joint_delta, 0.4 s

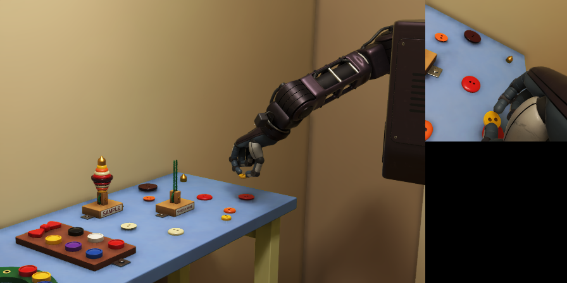R joints 93 58 -115 120 38 -61 103, 494 -195 57, 6 17 -98, 95 -30 0, 7, tips 14 24 91, 15 52 92, 5 37 57, -8 35 51, -18 34 46. Torso joints 528. Camera -170 938 424, 54 -82 -22, -83 -55 2

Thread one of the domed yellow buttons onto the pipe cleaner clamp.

R561326527415619389602493t501503499i501496498m500500499r500500500l501500501 T503
